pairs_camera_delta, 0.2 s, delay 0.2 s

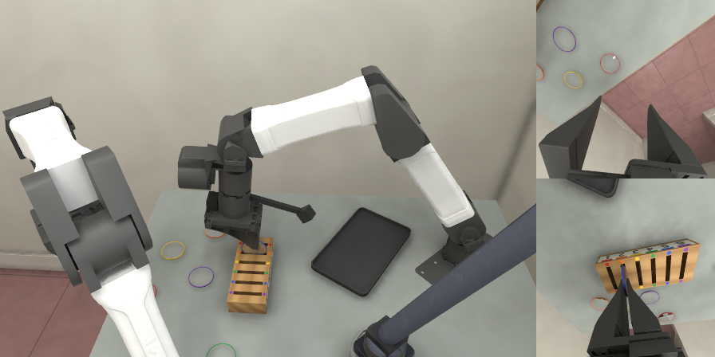R -25 127 848, -7 76 65, -9 64 -76, 5. L -298 128 751, 2 75 66, -81 40 -43, 75. Camera 695, -4 -77 -63

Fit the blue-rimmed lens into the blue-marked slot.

R: position x=-4 y=-12 z=-27 rotation rx=+0.1 ry=-0.5 rz=+0.6 grip=-2 | L: position x=+0 y=+0 z=+0
